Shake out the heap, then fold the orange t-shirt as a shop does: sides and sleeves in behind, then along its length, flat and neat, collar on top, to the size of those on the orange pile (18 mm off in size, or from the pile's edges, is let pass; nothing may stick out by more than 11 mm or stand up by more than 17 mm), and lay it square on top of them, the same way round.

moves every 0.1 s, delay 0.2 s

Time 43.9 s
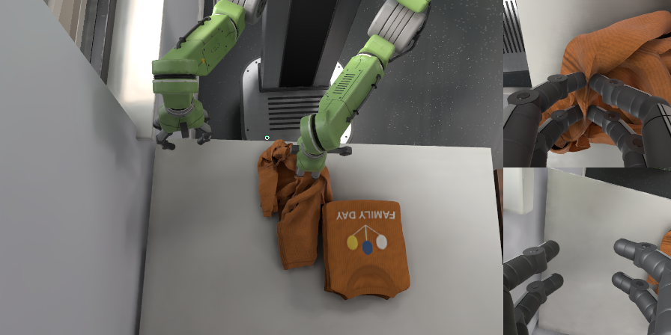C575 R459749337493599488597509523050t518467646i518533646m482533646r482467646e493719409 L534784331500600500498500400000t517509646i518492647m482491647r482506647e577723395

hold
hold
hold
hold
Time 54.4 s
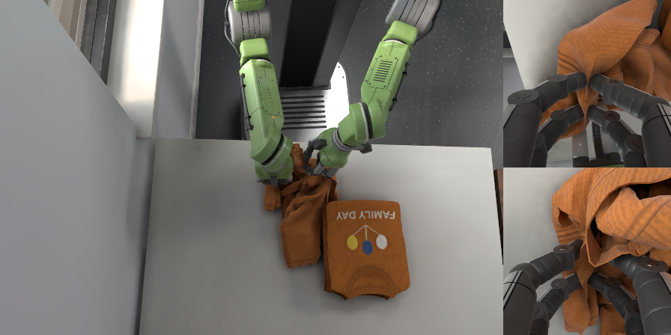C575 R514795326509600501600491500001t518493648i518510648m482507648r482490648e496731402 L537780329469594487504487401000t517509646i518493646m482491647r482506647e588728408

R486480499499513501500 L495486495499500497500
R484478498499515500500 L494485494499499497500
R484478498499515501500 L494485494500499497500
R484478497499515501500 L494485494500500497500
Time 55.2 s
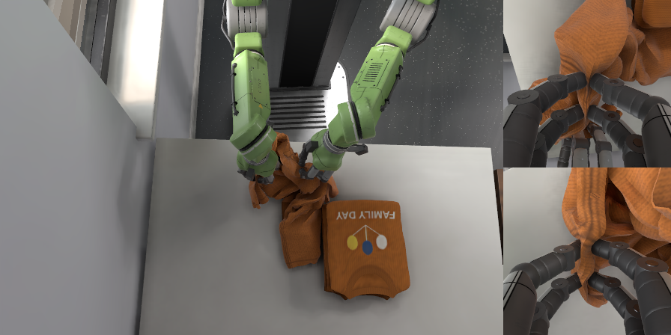C575 R502780324507600495593492464001t518493648i518510648m482507648r482490648e495730403 L533770324476596485504486401000t517509646i518493646m482491647r482506647e584725401

R485478497499515500500 L495484494499500498500
R486478497498515499500 L495483493498500498500
R486478497497514499500 L495484494497500498500
R486478496496514499500 L495483495497500499500
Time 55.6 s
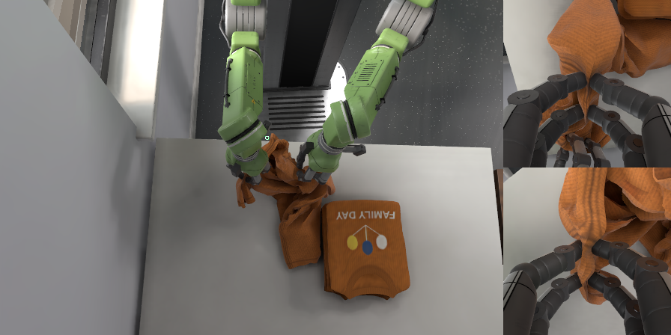C575 R496771322505600492584491446001t518493648i518510648m482507648r482490648e494729402 L531763321479596484504484401000t517509646i518493646m482491647r482506647e581723397

R486478496496514498500 L495483494497499499500
R486478495496515498500 L495483494497499499500
R486478495496515498500 L495483494497500499500
R486478495496514499500 L495482494497500498500
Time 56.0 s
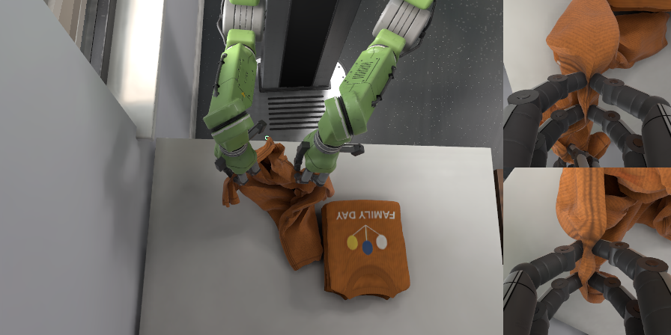C575 R490762320506599485571485431001t517493648i518510648m482507648r482490648e493728401 L529757318482596480504480402000t517509646i518493646m482491647r482506647e579721394

R486478495496514499500 L495482493497500498500
R487478494496514498500 L495482493497500499500
R487478494496514498500 L496483494497500499500
R487479494496515498500 L495482494496500499500
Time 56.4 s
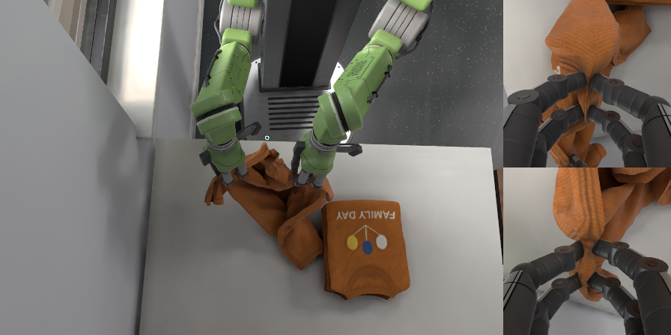C575 R484753317504598478555480419001t517494648i518510648m482506648r482491648e492727399 L527750315484596476503476403000t517509646i518493646m482491647r482506647e576718391

R487478494496515498500 L495481494496499499500
R488478493496514498500 L496481494497499499500
R487478493496514499500 L496481493497500498500
R487479493496514499500 L495481493497500498500
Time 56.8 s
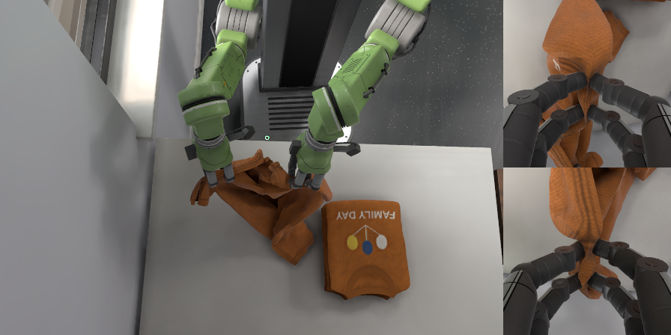C575 R478744314503596472536473411001t517494648i518510648m482506648r482491648e491726395 L525742312485595471504471404000t517509646i518493646m482491647r482507647e573716389

R488478492495515498500 L495481494497500499500
R488478492495515498500e496491491 L496481494497500499500e496496496
R489479493496514498500 L497481494497500499500
R491482494497511499500 L497484495497499499500
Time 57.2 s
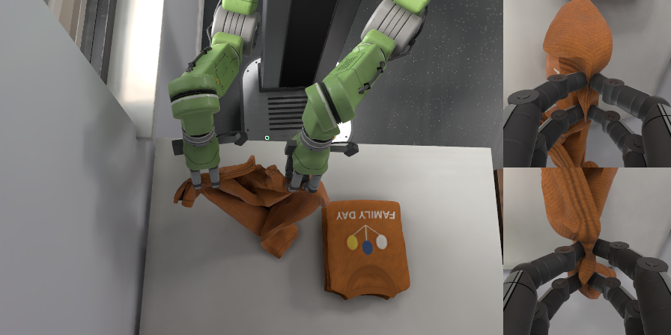C575 R473736310499594466516467407001t517494648i518510648m482506648r482491648e489724391 L522735308487594467503468405000t518509646i518493646m482491647r482507647e570712385

R494487496497508499500 L498488497
R497492498498505500500 L499493499499500500500
hold
hold
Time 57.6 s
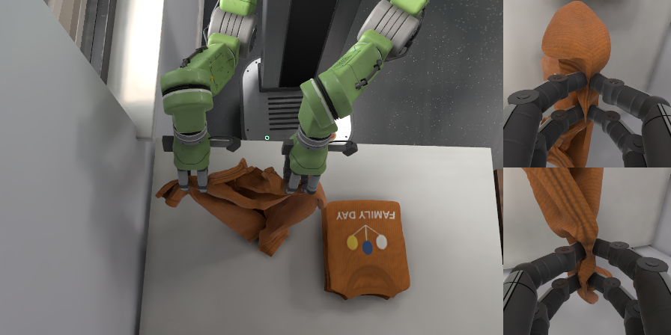C575 R469729307496593463502463407000t517494648i518510648m482506648r482491648e488721388 L521729306489593465503465406000t518509646i518493646m482491647r482507647e568709383

hold
hold
hold
R502499501
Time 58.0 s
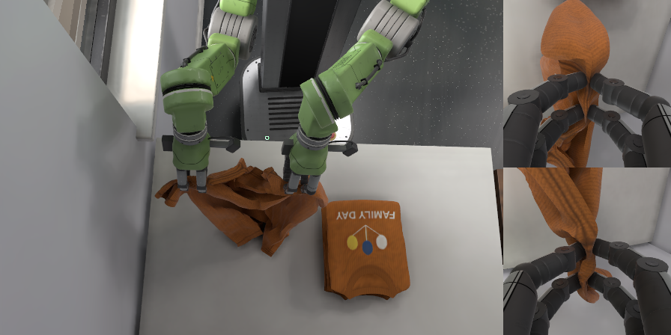C575 R469729307495593463501463407000t517494648i518510648m482506648r482491648e488721387 L521729306489593464503464407000t518509646i518493646m482491647r482507647e567709383

hold
hold
hold
L501499501
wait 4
R501493499499500500500 L502493499498500500500
R500485497497500500500 L503486496497500500500
R499477493495500499500 L504477493495499500500
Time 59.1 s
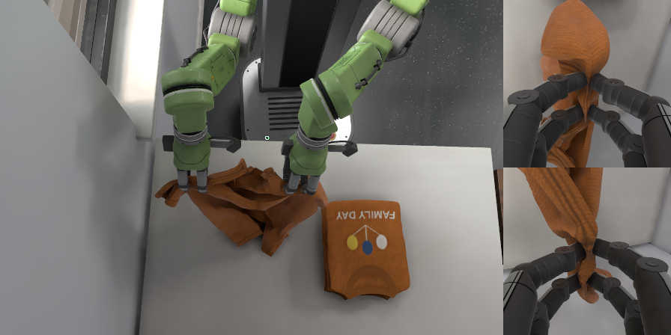C575 R469729307495593463501463407000t517494648i518510648m482506648r482491648e488721387 L521729306489593464503464407000t518509646i518493646m482491647r482507647e567709383

R499471491494499499500 L505471491493499499500
R499468490493499500500 L506468491492500499500
R499467489493500500500 L506468491493500500500
R499468489493500499500 L505468490493499500500
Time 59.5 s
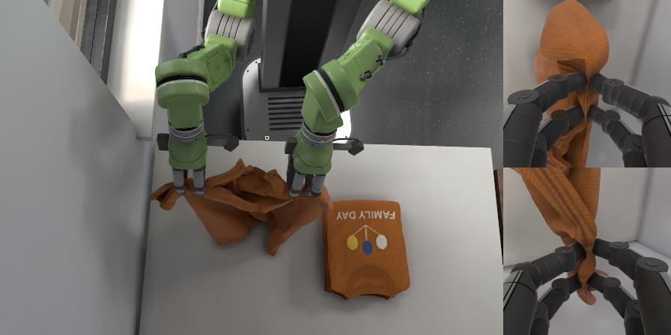C575 R468719303496590456502456410000t517494648i518511648m482506648r482491648e486718384 L523719302490590457503457410000t518509646i518493646m482491647r482507647e567707381

R499468490493500499500 L505468490493499500500
R498467490492500500500 L505468490492500499500
R499468490493500500500 L505468490492499499500
R499468490493499500500 L504468490493499500500
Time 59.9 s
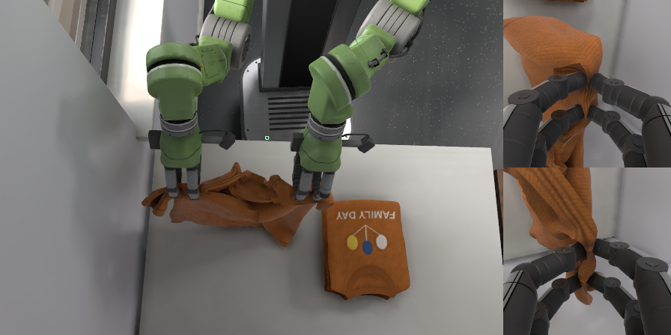C575 R467706298497585448501448415000t517494647i518511648m482506648r482491648e484713378 L524706297490585449503449414000t518509646i518493646m482491647r482507647e565702379

R499468490493499500500 L504468490493499500500
R499467490492500500500 L504468490493500500500
R499468490492500499500 L504468491492500500500
R499468490493500499500 L505468490492500501500
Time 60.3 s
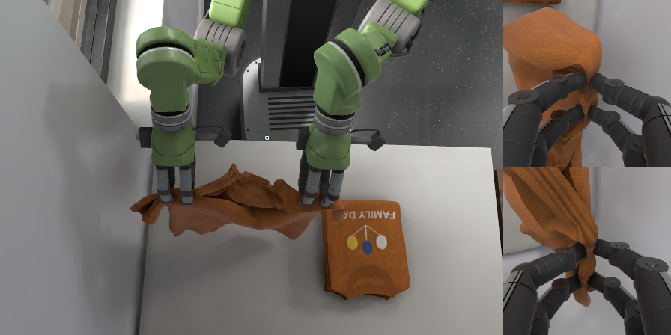C575 R467693293498580440502440420000t517494647i518511648m482506648r482491648e481708372 L526693292492580440503440420000t518509646i518493646m482491647r482507647e563697376

R499467490493500500500 L504468490493500501500
R500467490493500500500 L504468490493500501500i500533479
R500468490492500500500 L504468490493499500500e497485494
R499468490492500500500 L503469490492499500500
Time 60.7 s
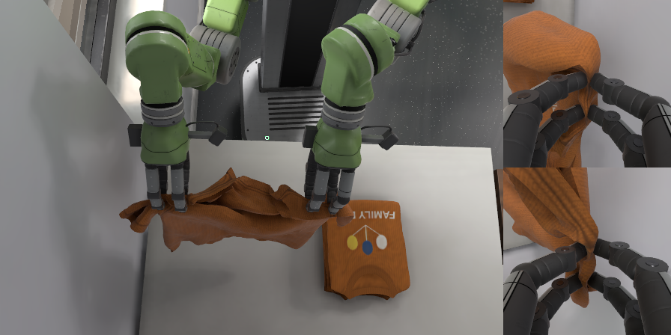C575 R466680288498573432501432427000t517494647i518511648m482506648r482491648e479703365 L527680287491573433504433426000t518509646i518493646m482491647r482507647e562693373

R499468491493500500500 L503469491493500500500
R499474493494500499500 L503474493494500501500
R500481495 L503481495495500501500
R501489498497500500500 L502490498
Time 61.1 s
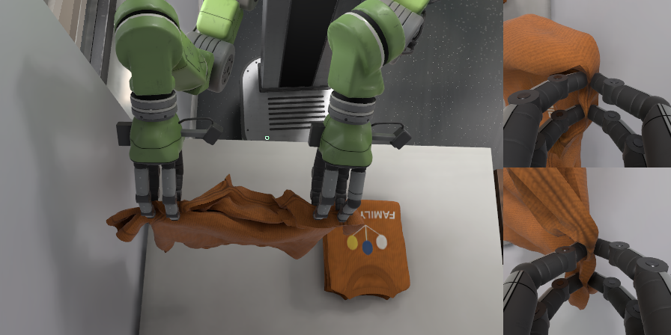C575 R465668283499567425501425433000t517494647i518511648m482506648r482491648e476697358 L528667283491566426504426433000t518509646i518493646m482491647r482507647e560687370

L501495501
hold
hold
hold
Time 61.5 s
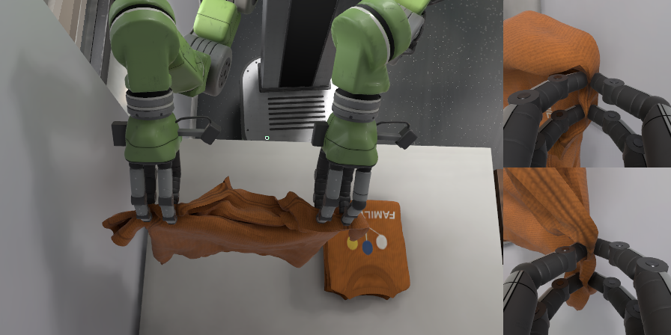C575 R465664281499564423501423436000t517495647i518511648m482506648r482491648e475695356 L528664281491564424504424436000t518509646i518493646m482492647r482507647e560685369

hold
hold
L502499502
hold
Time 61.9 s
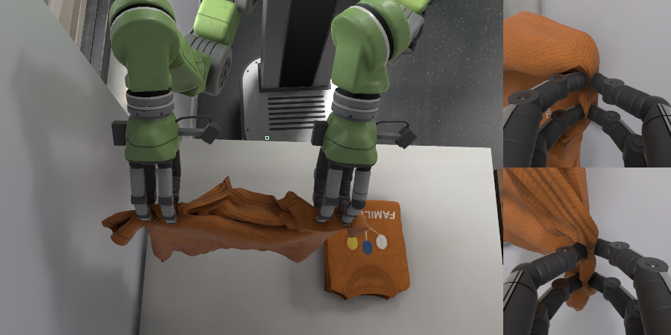C575 R465664281499564423501423436000t517495647i518511648m482506648r482491648e475695356 L528664281491564424504424436000t518509646i518493646m482492647r482507647e560685369

hold
hold
hold
hold
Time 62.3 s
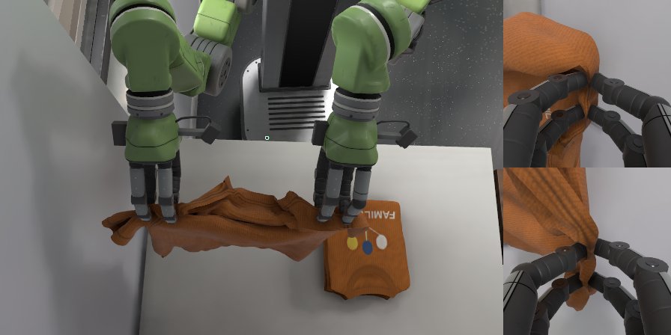C575 R465664281499564423501423436000t517495647i518511648m482506648r482491648e475695356 L528664281491564424504424436000t518509646i518493646m482492647r482507647e560685369

hold
hold
hold
hold
